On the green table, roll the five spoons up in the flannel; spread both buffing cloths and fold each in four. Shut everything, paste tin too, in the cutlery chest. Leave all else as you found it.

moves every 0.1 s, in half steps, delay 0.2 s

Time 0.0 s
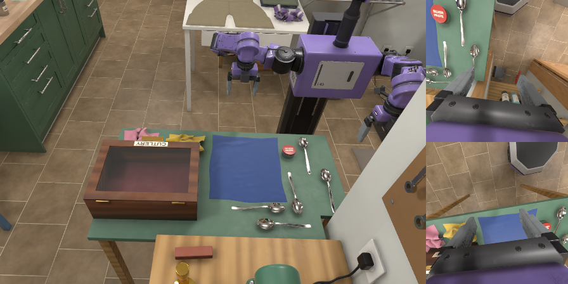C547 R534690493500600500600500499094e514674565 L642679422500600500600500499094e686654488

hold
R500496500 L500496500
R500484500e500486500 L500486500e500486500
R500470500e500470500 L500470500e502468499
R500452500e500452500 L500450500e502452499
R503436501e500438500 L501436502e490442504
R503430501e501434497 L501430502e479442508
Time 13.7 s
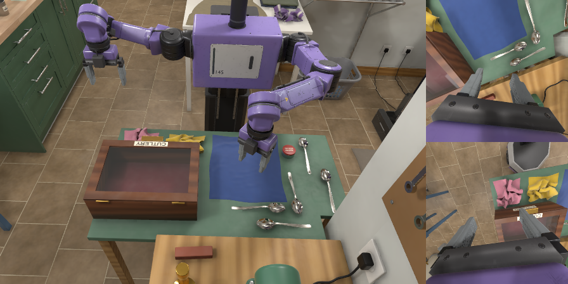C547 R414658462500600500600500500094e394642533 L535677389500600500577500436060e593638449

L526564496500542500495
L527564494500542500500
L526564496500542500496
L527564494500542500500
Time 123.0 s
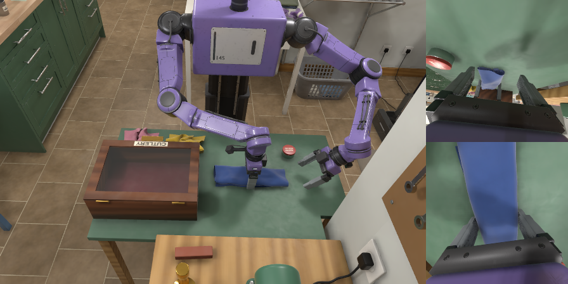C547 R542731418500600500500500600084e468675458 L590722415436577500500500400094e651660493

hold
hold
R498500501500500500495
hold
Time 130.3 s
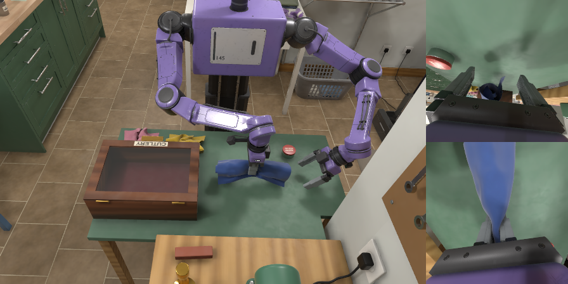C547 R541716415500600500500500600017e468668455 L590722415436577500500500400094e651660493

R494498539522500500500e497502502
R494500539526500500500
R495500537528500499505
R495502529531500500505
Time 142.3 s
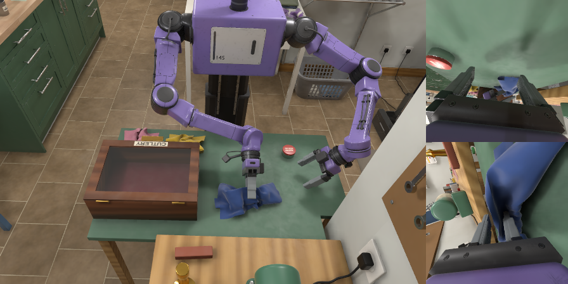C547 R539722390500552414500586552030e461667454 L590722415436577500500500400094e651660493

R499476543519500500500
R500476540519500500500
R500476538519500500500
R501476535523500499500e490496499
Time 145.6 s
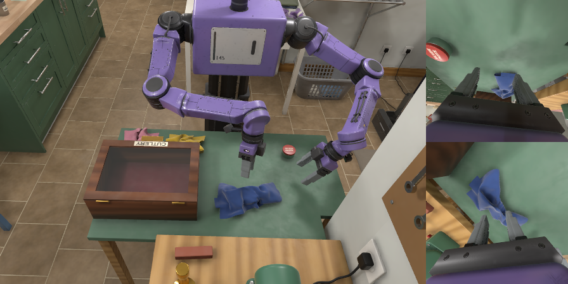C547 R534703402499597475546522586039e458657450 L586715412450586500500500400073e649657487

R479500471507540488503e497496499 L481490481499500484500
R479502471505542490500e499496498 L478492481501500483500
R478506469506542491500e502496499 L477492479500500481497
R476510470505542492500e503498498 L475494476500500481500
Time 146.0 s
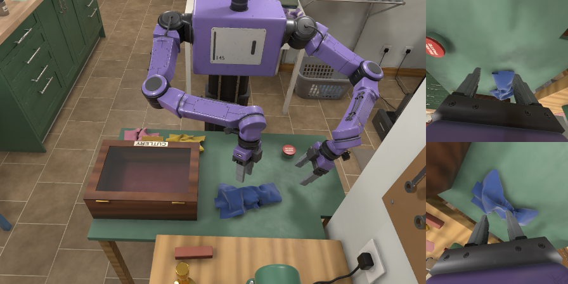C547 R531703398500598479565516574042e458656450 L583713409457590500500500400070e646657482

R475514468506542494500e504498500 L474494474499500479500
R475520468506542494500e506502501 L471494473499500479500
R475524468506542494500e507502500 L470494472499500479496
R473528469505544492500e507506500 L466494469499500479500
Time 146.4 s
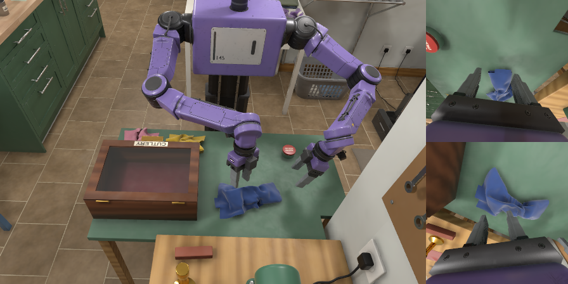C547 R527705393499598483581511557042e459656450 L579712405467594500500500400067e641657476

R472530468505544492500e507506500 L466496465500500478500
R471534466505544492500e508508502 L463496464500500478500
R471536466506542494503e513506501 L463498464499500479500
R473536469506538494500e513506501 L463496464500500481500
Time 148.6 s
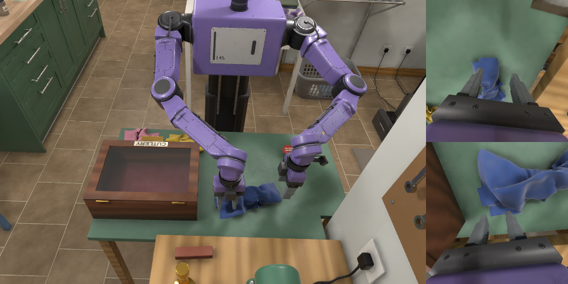C547 R518722380500600492600501505039e467659451 L566711393492600500500500400060e622655459

R504540495502506499497
R504532495502506499500
R502524496
R502514499
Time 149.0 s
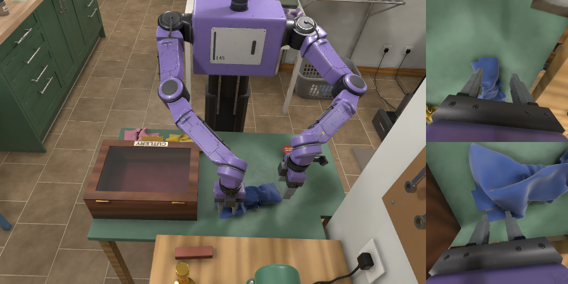C547 R519729380500600494600500501036e472659451 L566711393492600500500500400060e622655459

hold
hold
hold
hold
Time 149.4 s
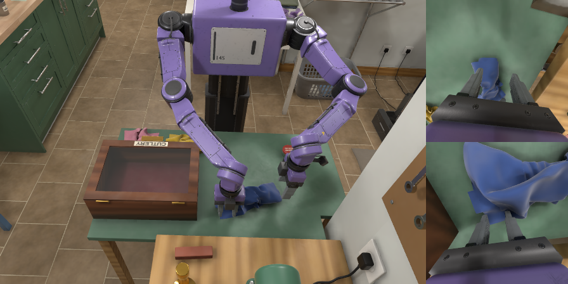C547 R519731379500600494600500500036e474660451 L566711393492600500500500400060e622655459

R500502500
R500504500
R500506500
R500506500500500500496
R500506500
R500506500
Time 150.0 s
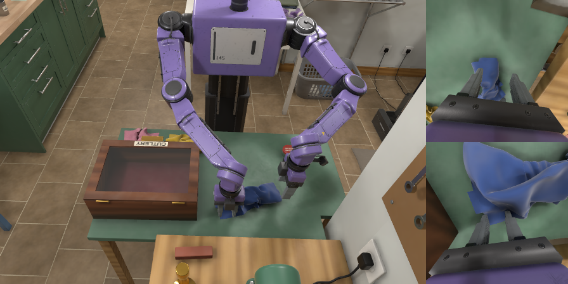C547 R519731379500600494600500500035e474660452 L566711393492600500500500400060e622655459

R500506500
R500508500500500500495
R500506500
R500506500500500500497
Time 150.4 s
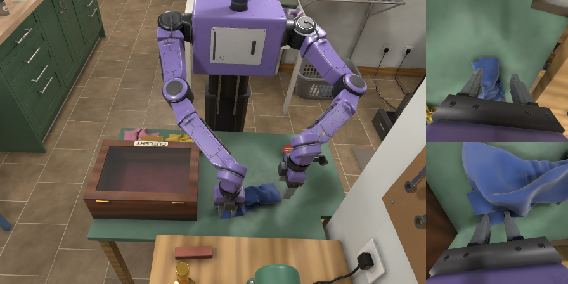C547 R519732379500600494600500500027e475660452 L566711393492600500500500400060e622655459

hold
R500504500500500500495
hold
R500506500500500500496
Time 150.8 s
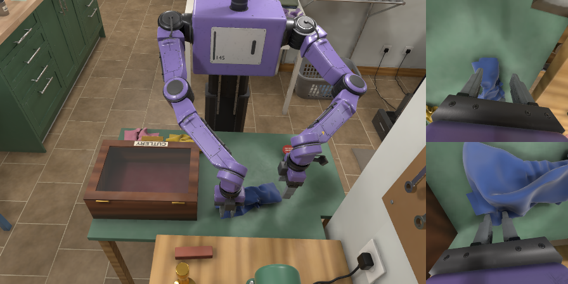C547 R519732379500600494600500500019e475660452 L566711393492600500500500400060e622655459

hold
R499504498500500500496
hold
R499504498500500500497
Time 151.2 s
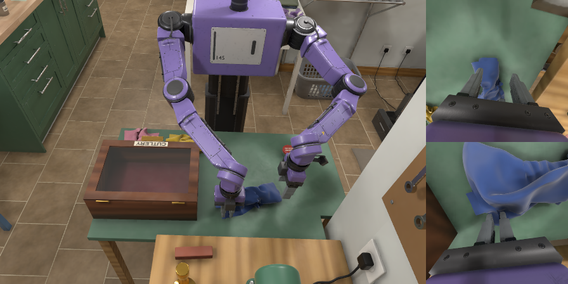C547 R519732379500600494600500500012e475660452 L566711393492600500500500400060e622655459

hold
R498506501500500500495
hold
hold
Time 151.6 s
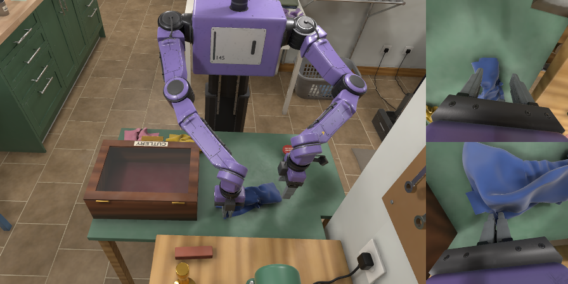C547 R519732379500600495600500500005e475660452 L566711393492600500500500400060e622655459

R500504500
hold
hold
R500506500
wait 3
R498502501
R498498501
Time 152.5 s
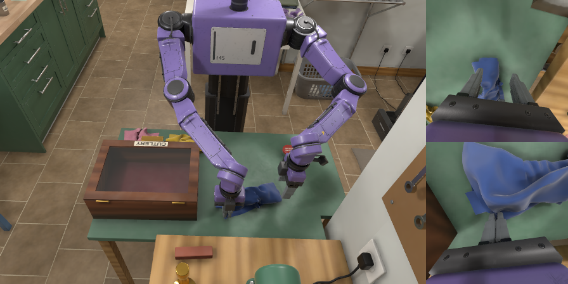C547 R519732379500600495600500500005e475660452 L566711393492600500500500400060e622655459

R498494501
R499490503
R499484503
R500484504500502500500
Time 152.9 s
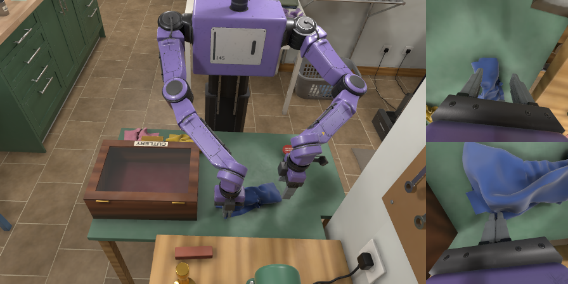C547 R519731379500600495600500500005e474660451 L566711392492600500500500400060e622655459

R499484503
R499484503
R499484503
R500484504
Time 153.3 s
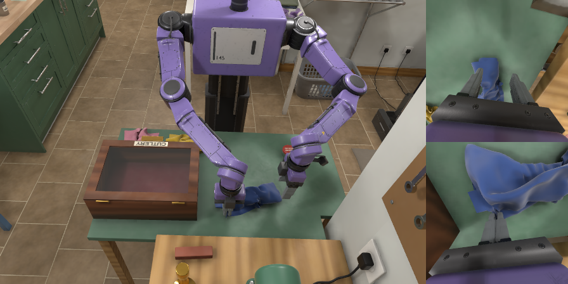C547 R519729380500600494600500500005e472659451 L566711393492600500500500400060e622655459

R499484506
R499484506
R499484506
R502486506
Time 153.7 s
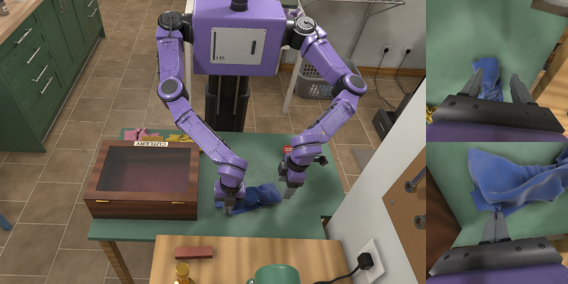C547 R519726380500600494600500500005e470658451 L566711393492600500500500400060e622655459

R502486506
R499486506
R499486506
R499486506
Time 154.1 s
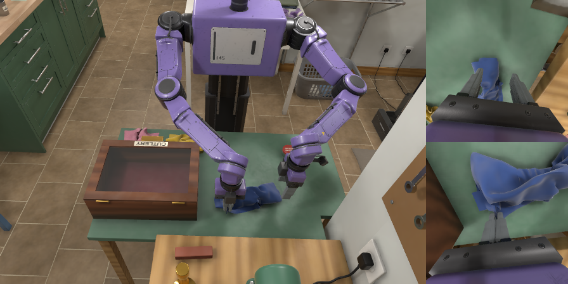C547 R519724381500600494600500500005e468658450 L566711393492600500500500400060e622655459

R500486507497500499500
R500484507
R500484507e481502503
R500486507497500499500e484502501
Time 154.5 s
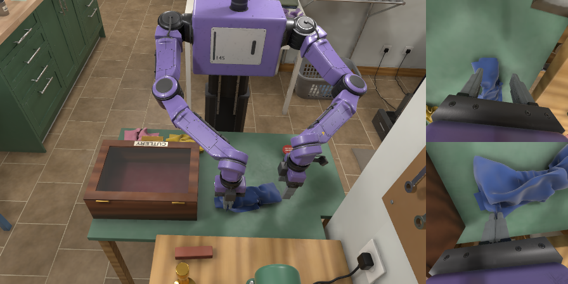C547 R519722382500600493600500500005e465657450 L566711393492600500500500400060e622655459

R501486509e485504502
R501488509
R501488509498500501500
R501488509
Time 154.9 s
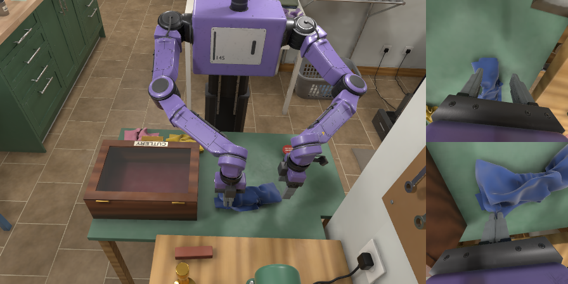C547 R519719384500600492600500500005e463658450 L566711393492600500500500400060e622655459

R499486510496500500500
R498486508
R499488510
R499488510497500499500
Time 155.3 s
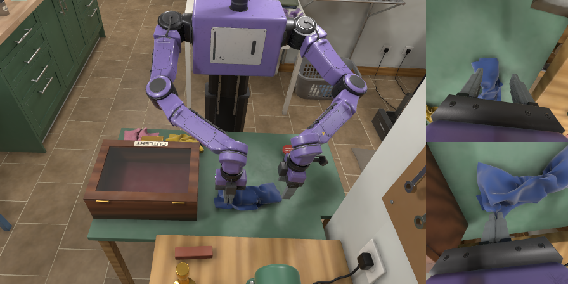C547 R519717385500600490600500499005e460657450 L566711393492600500500500400060e622655459

R499488510
R499488510
R500488512498500501500
R500488512
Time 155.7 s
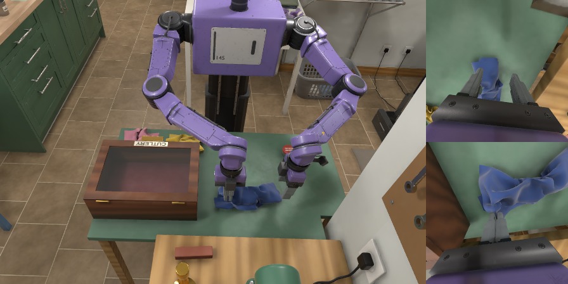C547 R519716386500599489600500499005e458657450 L566711393492600500500500400060e622655459

R500490512497500499500
R500490512497500499500
R500490512497500499500
R500490512
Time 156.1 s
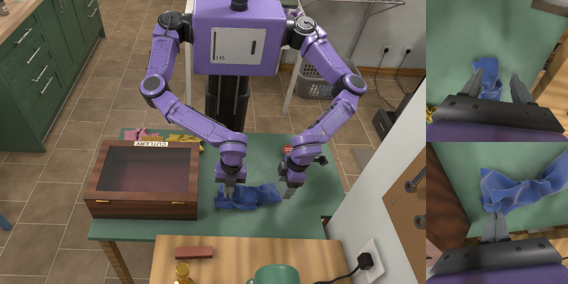C547 R519714388500599488600500499005e456656450 L566711393492600500500500400060e622655459

R500490512498500501500
R500492512498500501500e489506505
R501492513496500500500
R500492514
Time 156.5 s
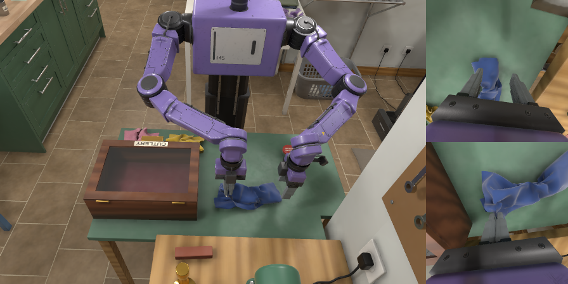C547 R519712390500599486600500499005e454656450 L566711393492600500500500400060e622655459

R500492514
R499492513
R500492514498500501500
R501492513
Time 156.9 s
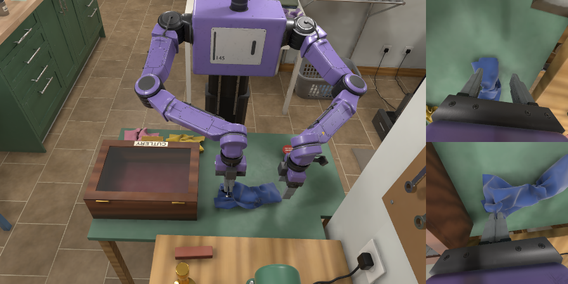C547 R519711392500599485600500499005e452657451 L566711393492600500500500400060e622655459

R500494514497500499500
R500494514
R500494514
R500494514498500501500
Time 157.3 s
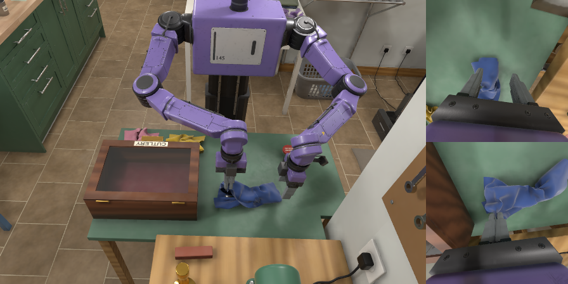C547 R519710394500599483600500499005e450656451 L566711393492600500500500400060e622655459

R500494514498500501500
R500494514
R500496514498500501500
R500496514
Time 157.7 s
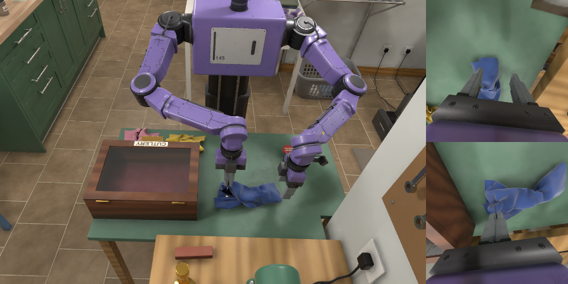C547 R519709397500598482600500499005e448656451 L566711393492600500500500400060e622655459

R501496516497500499500
R500496514
R501496516e489504505
R500496514e492506505
